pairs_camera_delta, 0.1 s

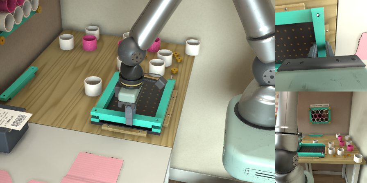R -21 78 1159, -3 83 55, -23 53 -81, 24. Camera 747, 3 -83 -55

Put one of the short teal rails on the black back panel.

position x=+0 y=+5 z=+3 rotation rx=+0.0 ry=-0.1 rz=-0.1 grip=-24
